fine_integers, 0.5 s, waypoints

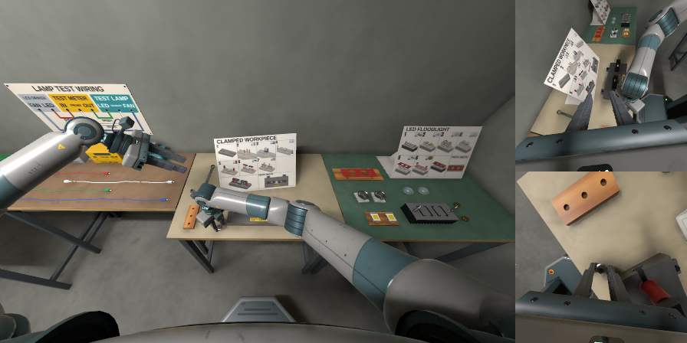R 484 184 17, 0 0 -100, 77 -63 0, 30. L 568 275 346, 22 -67 -71, -95 -31 -1, 42. Base. Head 0 48. Camera 135 4 793, 67 0 -75, 0 -100 0
48411,18388,1654,28365,13429,-17,2966,56833,27507,34626,20620,-15034,8577,4168,0,0,0,-26,8381

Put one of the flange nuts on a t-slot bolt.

48601,17930,4686,28299,13546,-57,0,56832,27505,34624,20619,-15032,8575,4168,-16,-2,0,-28,8381
